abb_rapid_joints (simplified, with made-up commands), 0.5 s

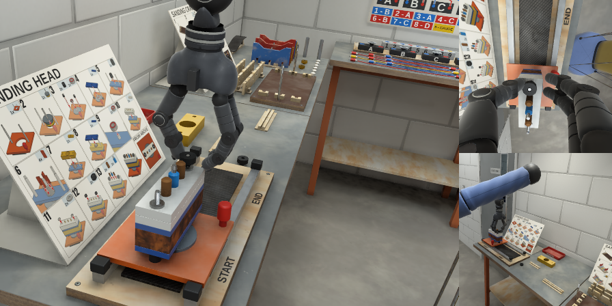R joints 118 23 -115 118 -66 16 8, 643 -30 185, 0 0 -100, -100 9 0, 36, tips 0 -32 177, 15 27 178, -15 27 178. Torso joints 710. Base. Camera 494 626 521, 13 -89 -44, -98 -19 10
MoveAbsJ [117.6,22.8,-114.9,118.1,-66.4,15.8,7.9], v10, fine, tool0;
g_MoveTo 36.5;
Set_thumb [0.0,-32.0,177.0];
Set_index [15.2,27.3,178.0];
Set_middle [-15.2,26.5,178.0];
Set_torso [709.6];
Set_base [0.0,0.0,0.0];

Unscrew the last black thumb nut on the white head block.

MoveAbsJ [116.9,20.8,-113.8,117.5,-66.3,15.9,9.4], v60, fine, tool0;
g_MoveTo 21.3;
Set_thumb [0.0,-26.2,176.2];
Set_index [15.2,27.0,178.1];
Set_middle [-15.2,26.5,177.8];
